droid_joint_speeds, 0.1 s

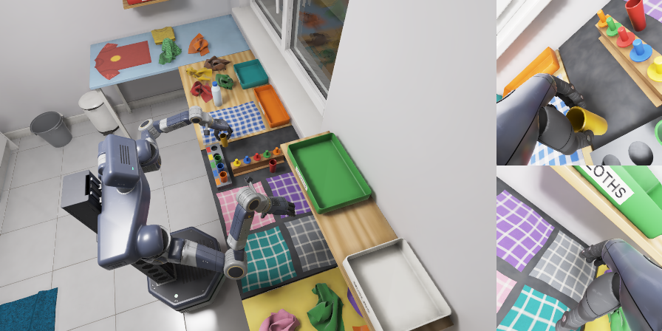R joints 22 75 -30 90 34 -115 24, 558 -193 273, 0 0 -100, 100 0 0, 96, tips 15 -12 123, 21 106 124, 4 106 125, -13 107 122, -28 104 102. L joints 85 73 -71 107 67 -77 15, 463 385 135, 0 1 -100, -100 0 0, 32, tips 15 -21 124, 24 -66 125, 7 -69 125, -10 -40 61, -21 -40 55. Torso joints 480. Base. Camera 361 -652 1338, 12 56 -82, 95 -29 -6

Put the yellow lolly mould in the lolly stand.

[0.00, -0.02, -0.01, 0.01, -0.01, 0.01, 0.00, 0.00, 0.000, 0.000, 0.000, 0.000, 0.000, 0.000, 0.000, 0.000, 0.000, 0.000, 0.000, 0.000, 0.000, 0.000, 0.000, 0.36, -0.09, 0.01, 0.71, 0.02, -0.21, 0.30, 0.83, 0.002, -0.014, -0.009, 0.000, 0.000, 0.000, 0.000, 0.000, 0.000, 0.001, -0.005, -0.015, 0.000, 0.000, 0.000, 0.008, 0.000, 0.000, 0.00]
